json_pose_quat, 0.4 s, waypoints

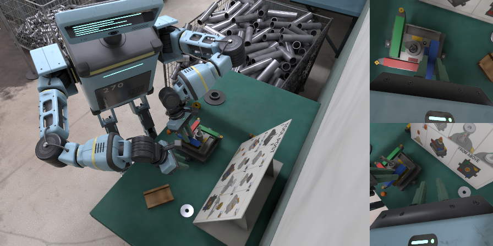R 577 40 150, 10 64 -76, 99 -15 0, 25. L 446 139 92, 38 20 -90, 47 -88 0, 20. Base. Camera 1042 -206 1003, -56 31 -76, 49 87 -1
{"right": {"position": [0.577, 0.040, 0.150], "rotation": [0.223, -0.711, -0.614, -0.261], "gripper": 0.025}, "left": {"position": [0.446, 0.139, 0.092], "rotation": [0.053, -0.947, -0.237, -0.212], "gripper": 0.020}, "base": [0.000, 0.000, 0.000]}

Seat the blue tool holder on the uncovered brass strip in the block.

{"right": {"rotation": [0.226, -0.708, -0.617, -0.259]}, "left": {"position": [0.446, 0.139, 0.082], "rotation": [0.052, -0.946, -0.238, -0.212], "gripper": 0.000}}
